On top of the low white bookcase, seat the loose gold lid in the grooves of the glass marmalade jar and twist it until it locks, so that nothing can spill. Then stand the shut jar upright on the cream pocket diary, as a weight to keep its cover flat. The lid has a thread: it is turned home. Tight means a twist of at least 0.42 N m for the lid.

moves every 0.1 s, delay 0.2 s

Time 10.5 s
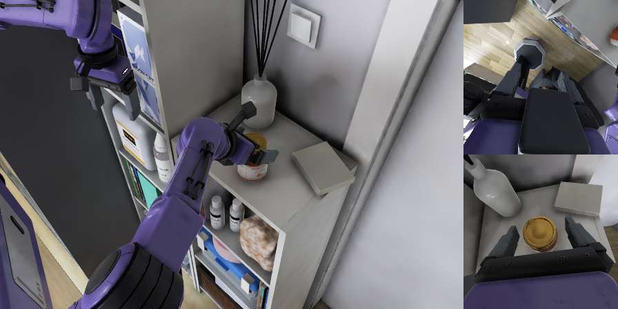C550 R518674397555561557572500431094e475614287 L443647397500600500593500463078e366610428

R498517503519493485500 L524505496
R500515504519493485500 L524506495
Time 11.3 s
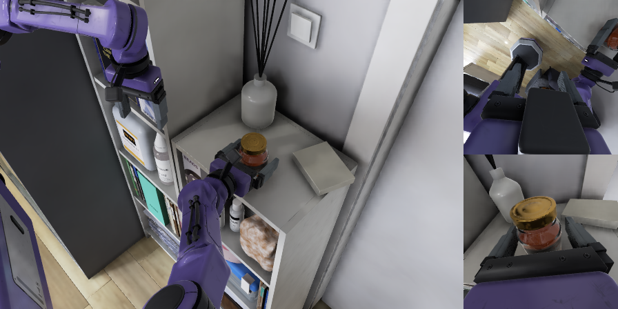C550 R519684399558519579580500441094e487631283 L457650395500600500593500463078e379608424

R499500500501500499460
R499499500500500499460
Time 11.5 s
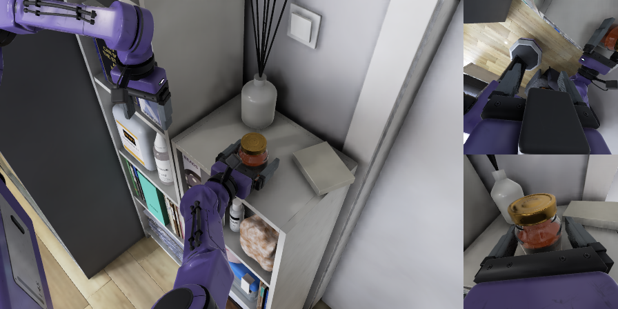C550 R520684400558515580581500442094e488634283 L459651394500600500593500463078e381608423

R500500500500500500460
R500500500500500500490
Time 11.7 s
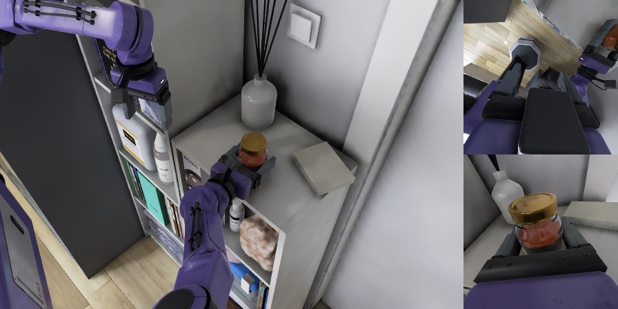C550 R519684400558514580581500442075e489635283 L459651394500600500593500463078e381608423

R500499500500500500490
R500492500500500500490
R500485500
R500480500
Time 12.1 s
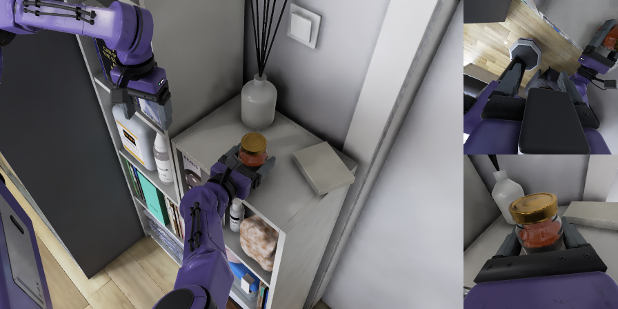C550 R519684400558514580581500442075e489635283 L459651394500600500593500463078e381608423

R499480499
R499485499
